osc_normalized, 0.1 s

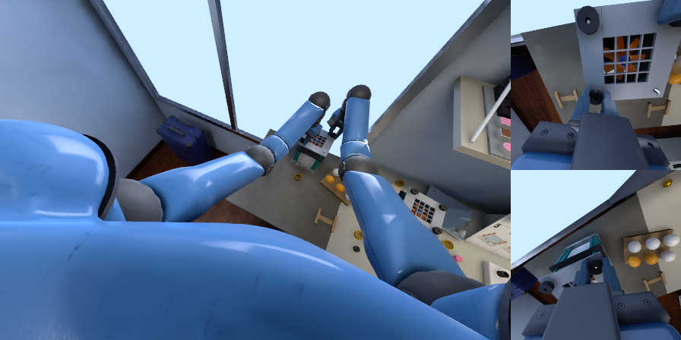R 700 -204 210, 0 0 -100, -53 -85 0, 26. L 626 -68 209, 0 0 -100, -52 -85 0, 24. Base. Camera 91 17 871, 43 12 -89, 28 -96 0

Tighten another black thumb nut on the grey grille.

[0.000, 0.000, 0.000, 0.000, -0.011, -0.340, 0.59, 0.000, -0.001, 0.000, 0.012, 0.000, -0.326, 0.61, 0.000, 0.000, 0.000]
